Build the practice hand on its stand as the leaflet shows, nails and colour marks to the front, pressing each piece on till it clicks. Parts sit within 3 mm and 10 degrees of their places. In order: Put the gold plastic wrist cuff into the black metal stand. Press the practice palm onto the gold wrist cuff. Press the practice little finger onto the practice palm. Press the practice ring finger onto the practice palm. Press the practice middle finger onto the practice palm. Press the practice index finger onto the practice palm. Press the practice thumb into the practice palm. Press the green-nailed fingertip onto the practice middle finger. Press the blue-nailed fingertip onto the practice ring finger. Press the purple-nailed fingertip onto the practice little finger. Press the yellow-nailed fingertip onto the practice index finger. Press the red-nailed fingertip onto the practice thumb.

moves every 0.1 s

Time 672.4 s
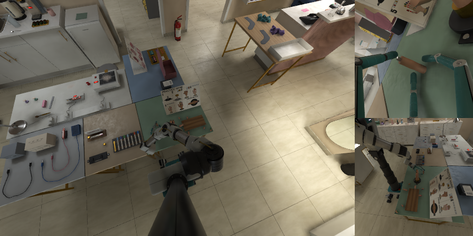C567 R444803362509528595502596471054t500453699i523513699m476513699e486710317

R500497500494500500500
R500495501485500501500
R501492504471500502500
R502491506459500503500
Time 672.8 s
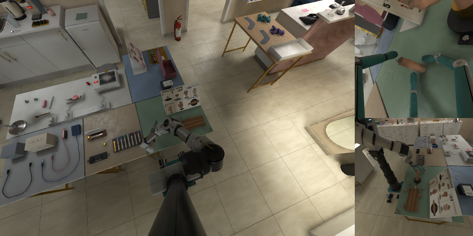C567 R445803362509546589501589454054t500453699i523513699m476513699e489704325

R501489508450500504500
R500488508446500505500
R498489509444500506500
R497490510444498506500
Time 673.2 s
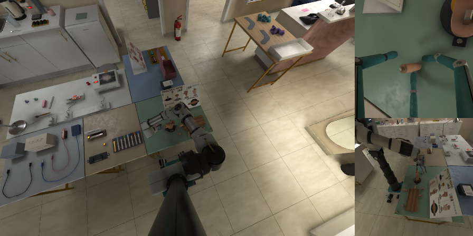C567 R445803362507587549498549413054t500453699i523513699m476513699e507689345

R496492511449490503500
R495493511457479502500
R495496507469466500500
R496498504480455500500
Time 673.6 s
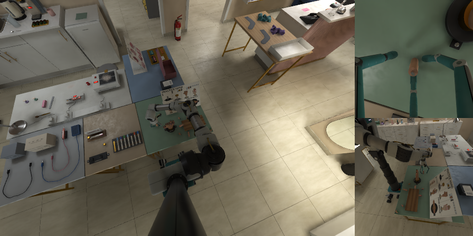C567 R443803361501600506521505402054t500453699i523513699m476513699e520688350

R498500501490449500500
R499500500496445500500
R500499499499444500500
R500499499500443500500
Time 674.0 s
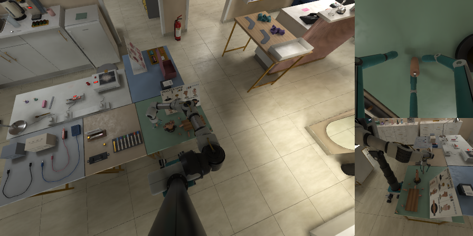C567 R443803362500600500572500431054t500453699i523513699m476513699e521689350

R500499499500443500500
R500500499500443500500
R500500499500444500500
R499500498500447500500
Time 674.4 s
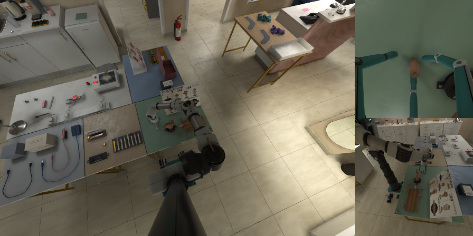C567 R443803362500600500599500487054t500453699i523513699m476513699e521689350

R499499498500455500500
R499499498500466500500
R500499499500479500500
hold
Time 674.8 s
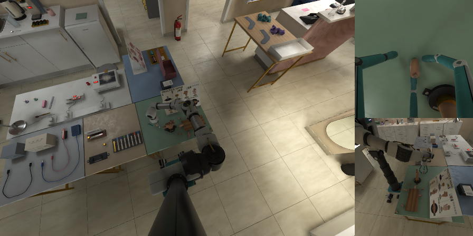C567 R443803361500600500597500523054t500453699i523513699m476513699e521688350

hold
hold
hold
Rt500503500m500501500
Rt500508500
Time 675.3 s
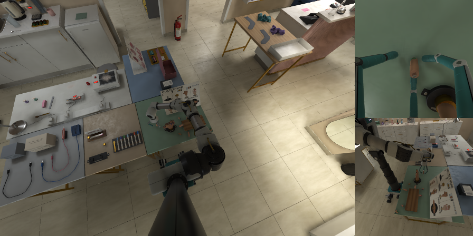C567 R443803362500600500597500525053t500455699i523513699m476513699e521688350

Rt500512500
Rt500512500
Rt500511500
Rt500503500i494497499m506497499
